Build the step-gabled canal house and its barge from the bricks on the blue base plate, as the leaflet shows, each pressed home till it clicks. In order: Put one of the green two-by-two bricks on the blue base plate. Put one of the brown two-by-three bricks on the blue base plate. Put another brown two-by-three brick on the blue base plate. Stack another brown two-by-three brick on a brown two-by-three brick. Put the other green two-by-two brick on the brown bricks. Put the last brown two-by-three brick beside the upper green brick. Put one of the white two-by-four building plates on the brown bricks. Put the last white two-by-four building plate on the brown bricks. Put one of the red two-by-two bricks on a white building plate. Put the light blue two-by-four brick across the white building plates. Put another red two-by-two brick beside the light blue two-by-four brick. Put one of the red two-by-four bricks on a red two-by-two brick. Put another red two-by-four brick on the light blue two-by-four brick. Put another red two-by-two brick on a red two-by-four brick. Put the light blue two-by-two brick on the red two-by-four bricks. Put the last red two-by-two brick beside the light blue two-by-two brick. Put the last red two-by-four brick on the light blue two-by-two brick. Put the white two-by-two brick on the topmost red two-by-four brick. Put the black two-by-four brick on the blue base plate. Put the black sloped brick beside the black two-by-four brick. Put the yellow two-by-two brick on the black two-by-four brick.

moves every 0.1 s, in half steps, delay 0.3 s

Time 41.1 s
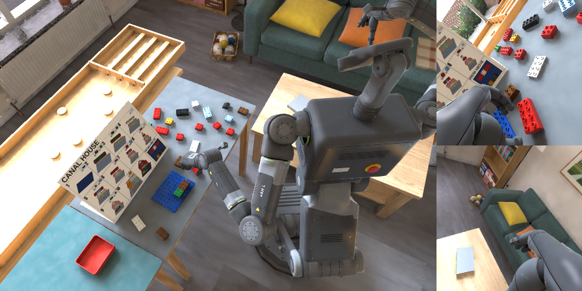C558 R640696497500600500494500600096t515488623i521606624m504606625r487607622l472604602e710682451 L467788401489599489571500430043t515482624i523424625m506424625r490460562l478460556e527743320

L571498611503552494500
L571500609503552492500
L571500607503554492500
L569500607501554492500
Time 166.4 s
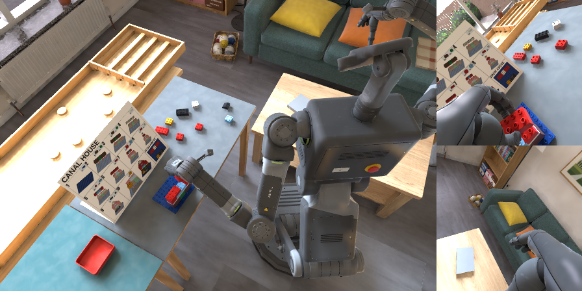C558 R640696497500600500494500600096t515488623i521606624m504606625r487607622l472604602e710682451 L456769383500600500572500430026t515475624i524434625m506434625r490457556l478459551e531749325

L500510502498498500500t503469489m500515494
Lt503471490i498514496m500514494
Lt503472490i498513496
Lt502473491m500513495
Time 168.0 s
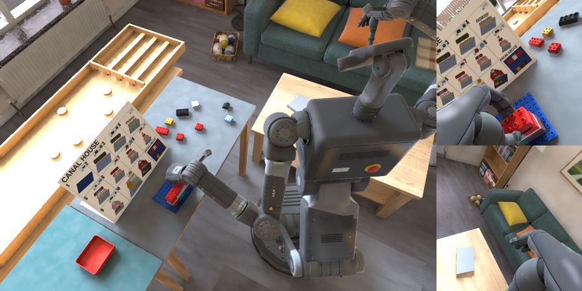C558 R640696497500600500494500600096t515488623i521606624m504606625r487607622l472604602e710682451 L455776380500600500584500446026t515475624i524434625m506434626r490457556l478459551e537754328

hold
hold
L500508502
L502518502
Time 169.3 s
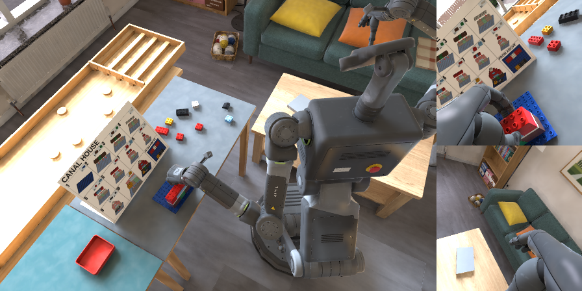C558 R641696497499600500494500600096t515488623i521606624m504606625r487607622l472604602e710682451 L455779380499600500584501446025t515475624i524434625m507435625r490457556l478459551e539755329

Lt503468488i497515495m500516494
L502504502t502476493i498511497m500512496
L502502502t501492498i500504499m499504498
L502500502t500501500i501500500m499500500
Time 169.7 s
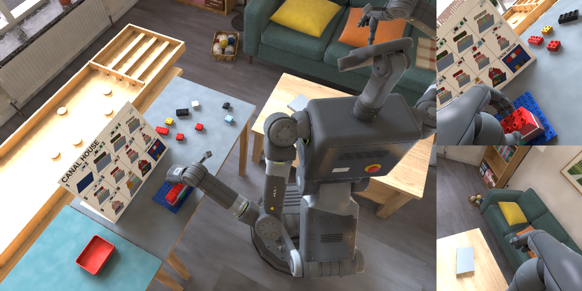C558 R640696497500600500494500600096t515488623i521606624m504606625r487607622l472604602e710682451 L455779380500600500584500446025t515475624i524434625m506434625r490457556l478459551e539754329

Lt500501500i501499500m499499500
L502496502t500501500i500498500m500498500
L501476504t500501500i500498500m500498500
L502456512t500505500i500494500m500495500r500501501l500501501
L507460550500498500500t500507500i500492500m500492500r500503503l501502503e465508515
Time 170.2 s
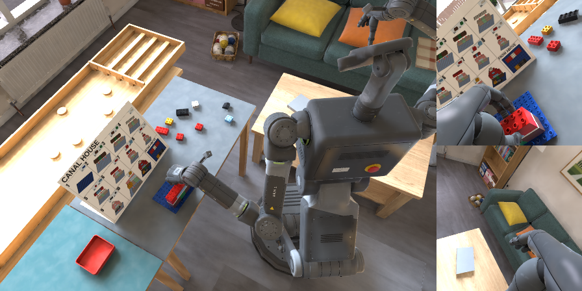C558 R640696497500600500494500600096t515488623i521606624m504606625r487607622l472604602e710682451 L455779380500600500584500446029t515477624i524433625m506433625r490457556l478459551e538754329

L513476589500496500500t500505500i499494500m500494500r500502506l501502505e456526540
L517488620500494500500t500502500m501496500r500501504
L518494628498492500500r500500503
L519498630500490500500t500499500r500500502l500500502
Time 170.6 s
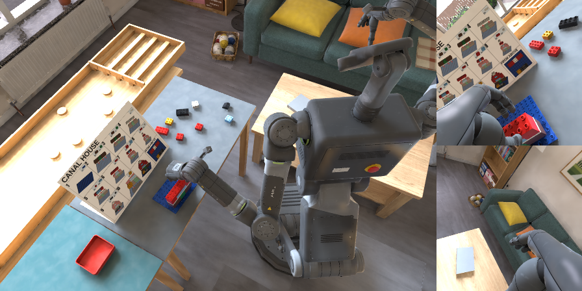C558 R640696497500600500494500600096t515488623i521606624m504606625r487607622l472604602e710682451 L456773384500600500585500447038t515481624i524427625m506428625r490459557l478460552e534754329

L519498632500490500500
L519498632500490500500r500500502l500500502
L519498630500490500500r500500502
L521498632500492500500r500500502l500500502
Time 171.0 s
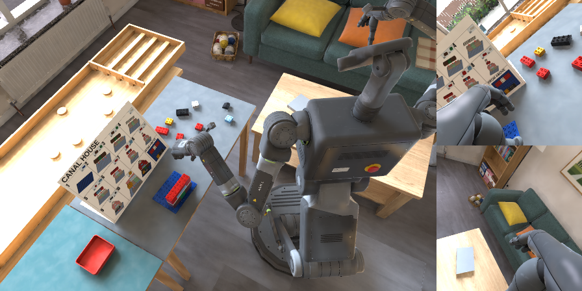C558 R640696498500600500494500600096t515488623i521606624m504606625r487607622l472604602e710682451 L460772409500600500587500451044t515483624i523424625m506424625r490460562l479461556e523761343

L519498630500492500500r500500502
L519500630500492500500r500500502
L519508622502492500500l501500501
L516540587
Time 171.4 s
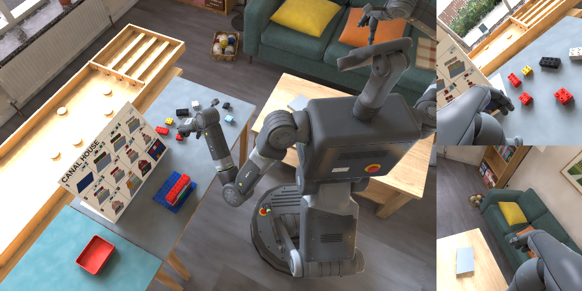C558 R640696498500600500494500600096t515488623i521606624m504606625r487607622l472604602e710682451 L464772436500600500591500458043t515482624i523424625m507424625r490460564l478461558e511765365

L509574548
L506582515
L502566500
L501536496
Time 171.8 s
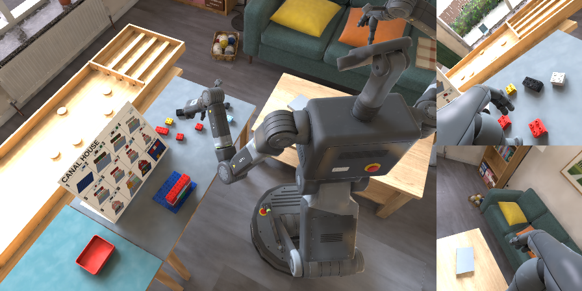C558 R640696498500600500494500600096t515488623i521606624m504606625r487607622l472604602e710682451 L467775460500600500593500463043t515482624i523424625m507424625r490460566l479461560e508766385

L501514496
hold
hold
hold
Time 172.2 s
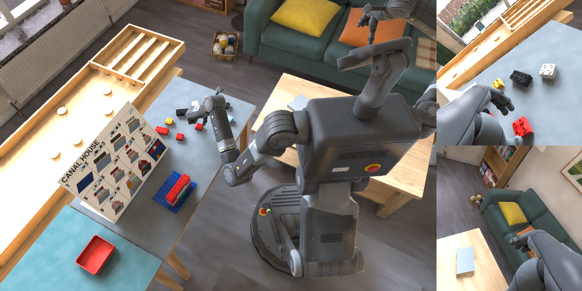C558 R640696498500600500494500600096t515488623i521606624m504606625r487607622l472604602e710682451 L468788462500600500593500462043t515482624i523424625m507424625r490460566l479461560e513768383

L500498500
L500504500
L500514500500498500500
L500524500e501500492
L500528500
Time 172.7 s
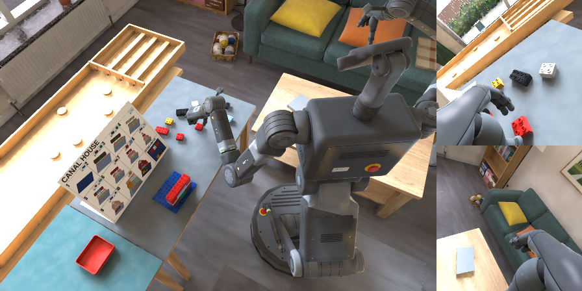C558 R640696498500600500494500600096t515488623i521606624m504606625r487607622l472604602e710682451 L468788462500600500593500462043t515482624i523424625m507424625r490460566l479461560e513768382

L498524500
L500520498
L500510500
L502504500
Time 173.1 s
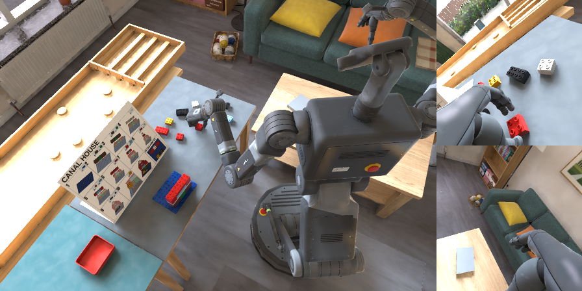C558 R640696498500600500494500600096t515488623i521606624m504606625r487607622l472604602e710682451 L467794462500600500593500463043t515482624i523424625m507424625r490460566l479461560e514769381

hold
hold
hold
hold
hold
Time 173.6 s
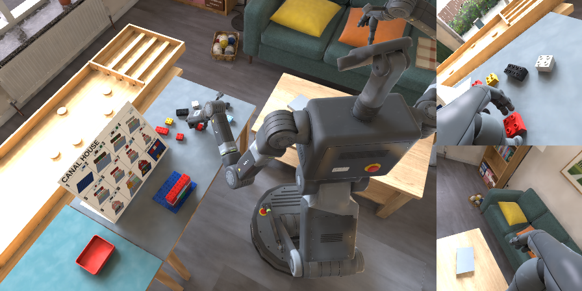C558 R640696498500600500494500600096t515488623i521606624m504606625r487607622l472604602e710682451 L468796462500600500593500463043t515482624i523424625m507424625r490460566l479461560e515769380

L500498498
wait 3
L500500498t500495500i500505500m500506500
L500502500t500489500i500511500m500511500
L500502500t500488500i500512500m500512500
Lt500495499i500502499m500502499r500500499
Lt502482495i499507498m499507497r500500498l500500498
L500496498t504467487i498514495m499514493r500500497
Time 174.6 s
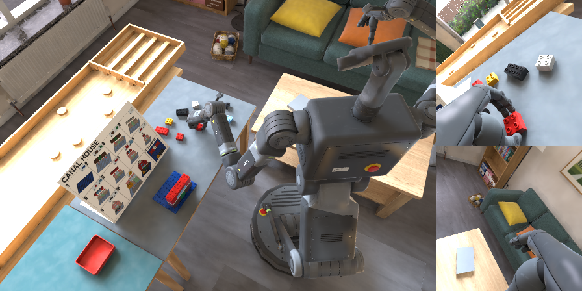C558 R640696498500600500494500600096t515488623i521606624m504606625r487607622l472604602e710682451 L467796462500600500593500463030t515476624i523431625m507431625r490460566l479461560e515769380

L501478496t505460482i498520493m499519491r500500497l501500497
L497454490t504462483r500500497
L494434471t504462482i497522492m499521491r500500497l501499497
L489422450498502500500r500500497
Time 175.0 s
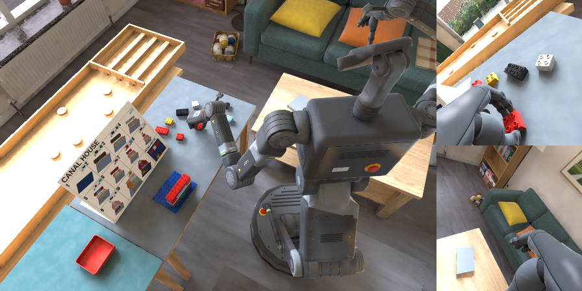C558 R640696498500600500494500600096t515488623i521606624m504606625r487607622l472604602e710682451 L467796461500600500593500463026t515473624i523432625m506432625r490460564l479461558e515769380

L485426423498504500500r500500497l500500498
L480434404500506500500t504463483i498521493m499520492r500499497l500500498
L478450390500506500500t504464484m499519492l500500498
L475460383500506500500t504465485i499520493r500499497l500499498
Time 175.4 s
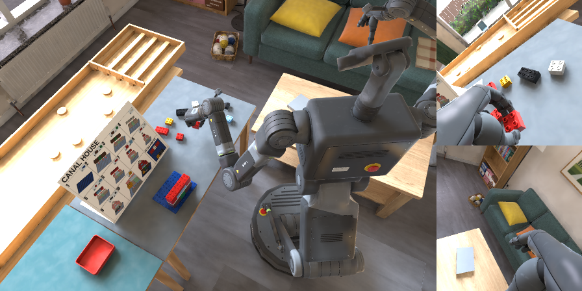C558 R640696498500600500494500600096t515488623i521606624m504606625r487607622l472604602e710682451 L466782454500600500593500462025t515472624i523432625m506432625r490460561l479460555e512768378

L475472381498506500500t504466486i498519494m499518493r500499498l500499498
L475478383498508500500t503467487e523476408
L475484383498508500500t503468487i498518494m500517493r500499499l500499499e531474410
L475486381500508500500r500499499l500499499
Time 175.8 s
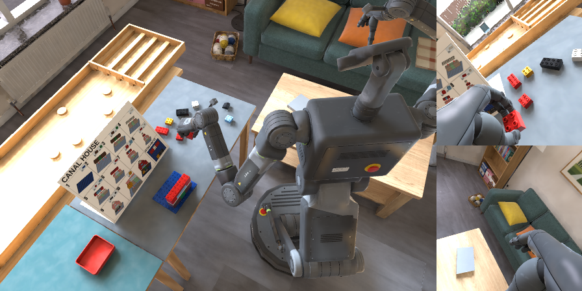C558 R640696498500600500494500600096t515488623i521606624m504606625r487607622l472604602e710682451 L461773431500600501591500458025t515472624i524432625m506432625r490459558l479460552e512765362

L475490379500506500500t503468488i498518495
L475494381500506500500t503469488i498517495r499499499
L475496381500506500500m499516494
L475498383500506500500t503470488i498516495m499515494
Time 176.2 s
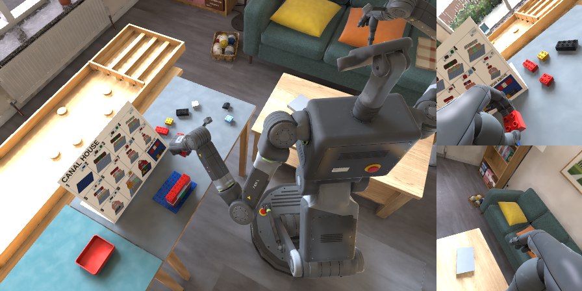C558 R640696497500600500494500600096t515488623i521606624m504606625r487607622l472604602e710682451 L455770407500600500588500453025t515473624i524432625m507432625r490458556l478459551e518760344

L476498387498506500500t503471489i498515495
L478498402
L483498421498502502500t503472490
L488500442500502502500
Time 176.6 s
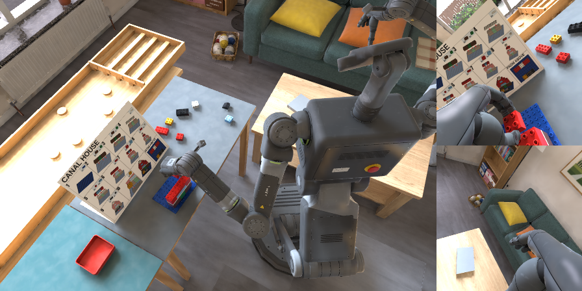C558 R640696497500600500494500600096t515488623i521606624m504606625r487607622l472604602e710682451 L450769382500600501586500449025t515473624i524433625m507432625r490457556l478458551e528753330

L494506469
L497510490
L500510502
hold
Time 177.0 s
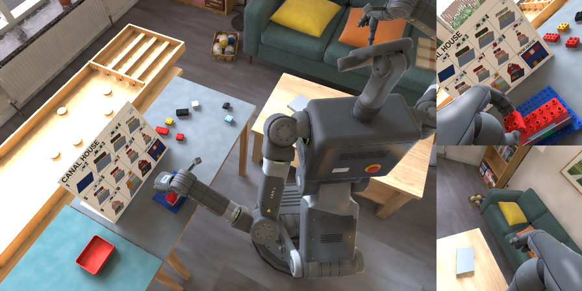C558 R640696497500600500494500600096t515488623i521606624m504606625r487607622l472604602e710682451 L447769366500600500585500447026t515473624i524433625m507432625r490457556l478458551e532748324

Lt503470489
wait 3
L501498504
hold
hold
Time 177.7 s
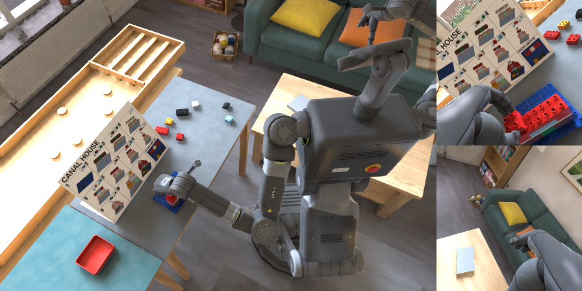C558 R640696497500600500494500600096t515488623i521606624m504606625r487607622l472604602e710682451 L446771366500600500585500448026t515473624i524433625m507432625r490457556l478458551e533749324

hold
L504500503
L506502503500498500500
L504504501t504470489
L502506500
L500508502
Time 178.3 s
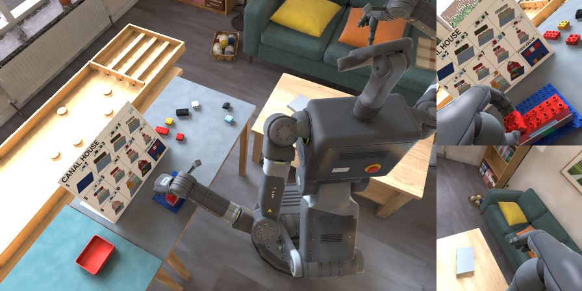C558 R640696497500600500494500600096t515488623i521606624m504606625r487607622l472604602e710682451 L447771366500600500585500448026t515473624i524433625m507432625r490457556l478458551e533749324

L500508502
hold
hold
L502500502
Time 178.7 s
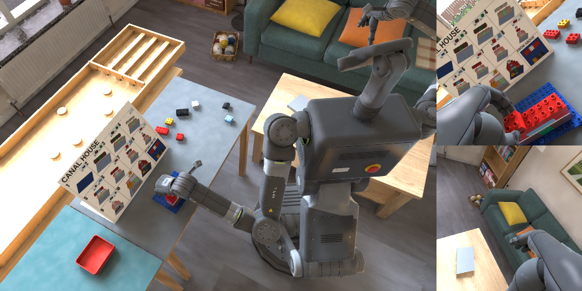C558 R640696497500600500494500600096t515488623i521606624m504606625r487607622l472604602e710682451 L447773366500600500586500448026t515473624i524433625m507432625r490457556l478458551e534749324

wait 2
L502506502
L500512502
L500518502t505470488i497515495
L500522502t505469488i497516495
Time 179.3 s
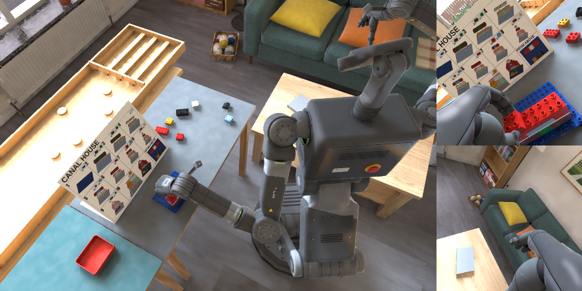C558 R640696497500600500494500600096t515488623i521606624m504606625r487607622l472604602e710682451 L447773366500600500586500448026t515473624i524433625m507432625r490457556l478458551e535750325

L500518502
Lt506465485i498518494m498517493
L500510502t506463484i498519494m498518493
L500504502
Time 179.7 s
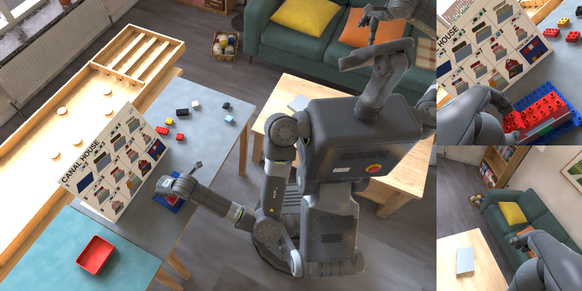C558 R641696497500600500494500600096t515488623i521606624m504606625r487607622l472604602e710682451 L447774366499600500586501448025t515473624i523433625m507433625r490457556l478458551e535750325

L500502500t507463484
hold
Lt506464485i498518494
L500504502t506466486m500517493
Lt504474491i498513496m500513495
